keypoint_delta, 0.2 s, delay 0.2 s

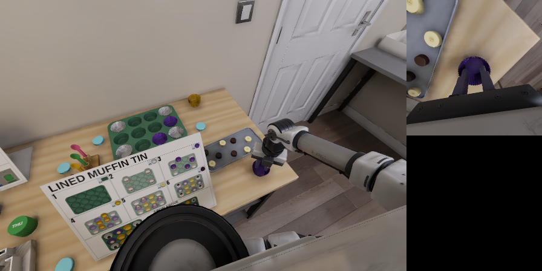R 236 625 330, 0 100 0, 94 0 -33, 26. Base. Head -16 52. Camera 669, 0 79 61, 100 0 0

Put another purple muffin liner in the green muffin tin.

R500504500490500504511500497 B500500500
